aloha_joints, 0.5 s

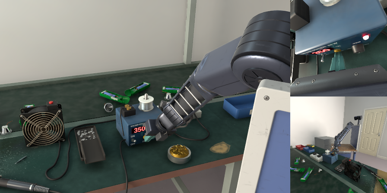R joints 54 -49 127 115 113 25 -58, 234 681 38, 17 59 -79, 77 -58 -27, 0. Camera -598 257 694, 79 42 -45, 47 -88 1
[0.950, -0.850, 2.212, 2.013, 1.977, 0.439, -1.010, 0.00]

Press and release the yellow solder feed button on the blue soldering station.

[0.955, -0.854, 2.214, 2.006, 1.977, 0.440, -1.009, 0.00]
